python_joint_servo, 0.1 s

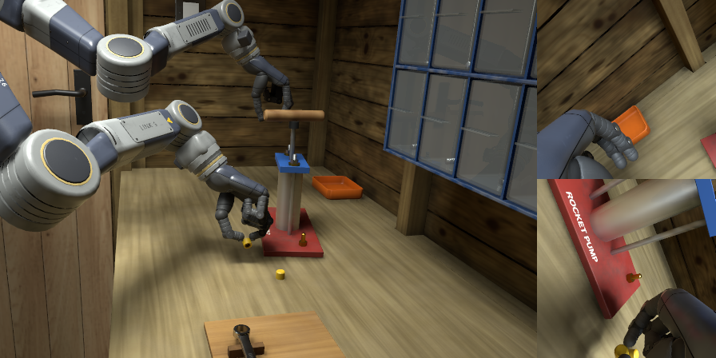R joints 10 42 -74 77 -4 -83 41, 537 -49 39, 9 -44 -90, 98 21 -1, 3, tips 18 33 106, 18 57 108, 6 45 63, -10 42 56, -22 42 51. L joints -27 68 66 81 -40 -79 -39, 621 278 213, -1 0 -100, -100 -8 1, 26, tips 15 -26 124, 24 -67 126, 6 -67 125, -10 -40 66, -22 -39 59. Torso joints 621. Base. Camera 429 -817 377, 17 95 -27, 99 -16 5
right.servo_j([0.170, 0.728, -1.292, 1.350, -0.063, -1.444, 0.723])
right.gripper.move(0.003)
right.move_thumb(0.018, 0.033, 0.106)
right.move_index(0.018, 0.057, 0.108)
right.move_middle(0.006, 0.045, 0.063)
right.move_ring(-0.010, 0.042, 0.056)
right.move_little(-0.022, 0.042, 0.051)
left.servo_j([-0.464, 1.184, 1.156, 1.412, -0.693, -1.382, -0.678])
left.gripper.move(0.026)
left.move_thumb(0.015, -0.026, 0.124)
left.move_index(0.024, -0.067, 0.126)
left.move_middle(0.006, -0.067, 0.125)
left.move_ring(-0.010, -0.040, 0.066)
left.move_little(-0.022, -0.039, 0.059)
torso.move(0.621)
base.move(0.000, 0.000, 0.000)

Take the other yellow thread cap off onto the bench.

right.servo_j([0.238, 0.684, -1.260, 1.427, 0.006, -1.369, 0.696])
right.gripper.move(0.000)
right.move_thumb(0.018, 0.039, 0.103)
right.move_index(0.019, 0.052, 0.105)
right.move_middle(0.006, 0.044, 0.063)
right.move_ring(-0.010, 0.042, 0.057)
right.move_little(-0.021, 0.042, 0.051)
left.move_thumb(0.015, -0.027, 0.124)
left.move_index(0.024, -0.067, 0.125)
left.move_ring(-0.010, -0.040, 0.065)
left.move_little(-0.021, -0.039, 0.059)
